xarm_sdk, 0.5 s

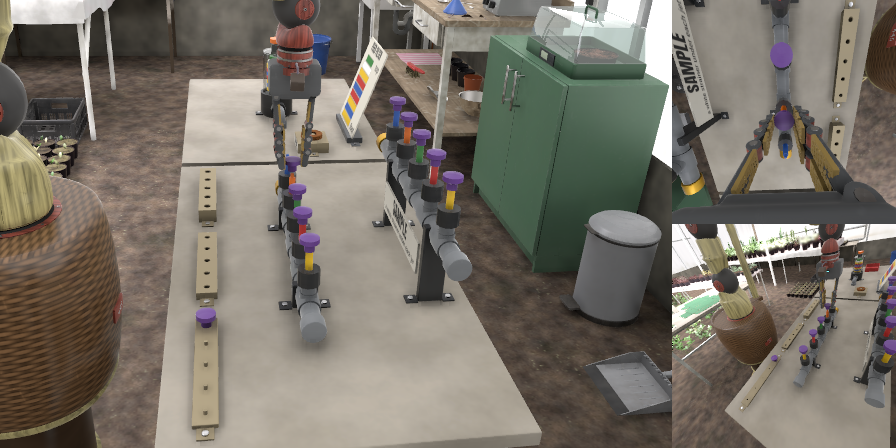R 505 196 180, -1 0 -100, -99 -11 1, 30. Camera 505 -1079 697, 6 89 -46, 100 -5 4
arm.set_servo_cartesian([504.5, 195.5, 180.0, 179.5, 0.0, -83.9])
arm.set_gripper_position(191)

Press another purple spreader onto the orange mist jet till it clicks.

arm.set_servo_cartesian([504.3, 195.3, 167.2, 179.5, -0.1, -83.9])
arm.set_gripper_position(134)
